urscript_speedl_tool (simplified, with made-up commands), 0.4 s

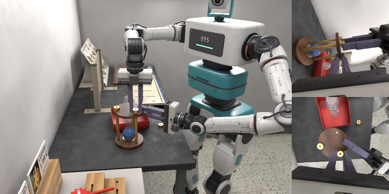R -40 459 879, 0 100 0, 99 0 -10, 24. L -19 484 924, -87 0 50, 0 -100 0, 10. Base. Camera 645, 0 42 91, 100 0 0

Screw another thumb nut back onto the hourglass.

right: speedl(in_tool([-0.001, -0.001, 0.001, 0.01, 0.00, 1.79]), a=5)
right: rq_move(255)
left: speedl(in_tool([0.000, 0.000, 0.000, 0.00, 0.00, 0.00]), a=5)
left: rq_move(252)
set_base([0.000, 0.000, 0.000])
